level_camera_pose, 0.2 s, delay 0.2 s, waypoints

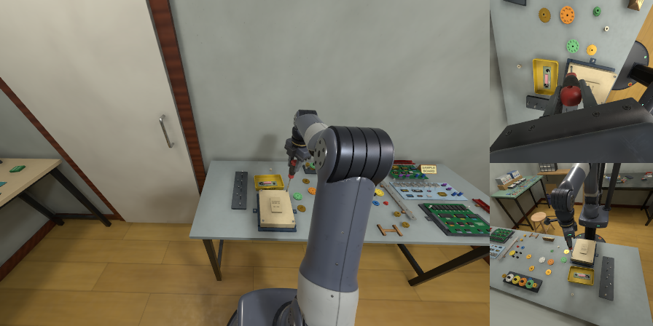R 217 480 550, 0 100 1, 46 1 -89, 32. Base. Camera 1505, 0 64 77, 100 0 0
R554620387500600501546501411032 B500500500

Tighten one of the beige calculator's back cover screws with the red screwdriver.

R554621387500600501456501410023 B500500501
